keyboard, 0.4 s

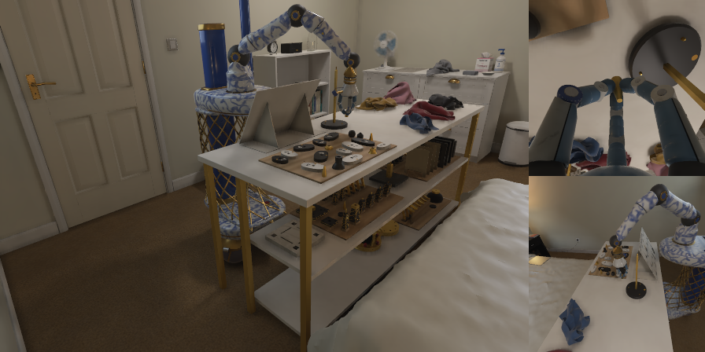R 400 390 1646, 0 99 15, 2 -15 99, 6, tips 0 -11 146, 11 6 146, -9 5 146. Base. Camera 1249, -2 40 92, 100 5 0

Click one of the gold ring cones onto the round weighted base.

> a5 f31 w52 q7 z5
